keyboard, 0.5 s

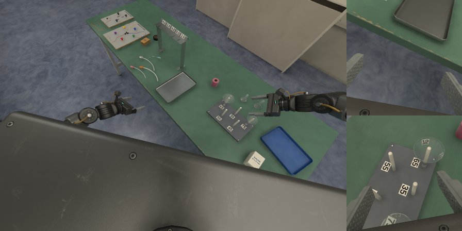R 442 617 360, -64 69 33, 33 -14 93, 89. L -235 696 428, 53 59 61, 78 -7 -62, 110. Base. Camera 799, 0 90 44, 100 0 0

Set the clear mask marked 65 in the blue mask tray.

R> d29 f18 s33 k10 l8
